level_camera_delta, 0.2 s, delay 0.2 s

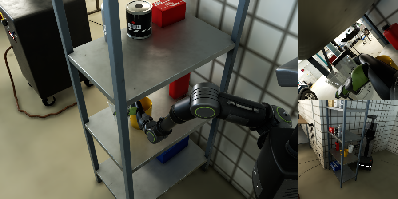R -123 870 867, -97 2 24, 24 -2 97, 79, tips 15 -4 113, 25 93 112, 6 89 114, -12 89 111, -29 89 95. Camera 1096, 0 70 72, 100 0 0

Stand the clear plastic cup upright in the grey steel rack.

R474579490498488501485t503535501i500488502m500490500r500496500l500501500
